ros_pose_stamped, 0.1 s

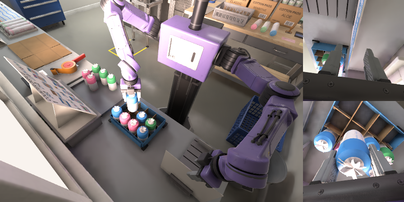R 466 -90 212, 0 0 -100, -66 75 0, 60. L 609 329 271, -2 -33 -95, 100 -6 0, 45. Base. Camera 829 268 808, -53 -35 -77, -59 81 5
right_pose: {position: {x: 0.4656, y: -0.0905, z: 0.2124}, orientation: {x: 0.353, y: -0.936, z: -0.001, w: 0.000}}
right_gripper: {position: 0.0604}
left_pose: {position: {x: 0.6094, y: 0.3286, z: 0.2713}, orientation: {x: 0.718, y: 0.676, z: -0.121, w: 0.113}}
left_gripper: {position: 0.0448}
base: {forward: 0.0000, left: 0.0000, turn_left: 0.000}

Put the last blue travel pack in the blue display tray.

right_pose: {position: {x: 0.4658, y: -0.0903, z: 0.2042}, orientation: {x: 0.353, y: -0.936, z: -0.001, w: 0.000}}
right_gripper: {position: 0.0555}
left_pose: {position: {x: 0.6097, y: 0.3284, z: 0.2711}, orientation: {x: 0.718, y: 0.676, z: -0.121, w: 0.113}}
